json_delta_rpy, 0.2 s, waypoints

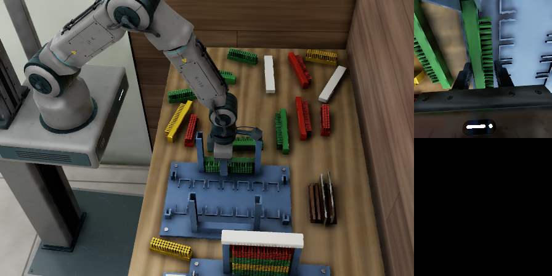R 515 -51 848, 0 0 -100, 7 -100 0, 42. Base. Camera 636 -889 1928, -13 65 -75, 99 15 -4

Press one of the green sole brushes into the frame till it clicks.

{"arm": {"position": {"x": 0.0, "y": 0.3, "z": 0.3}}}
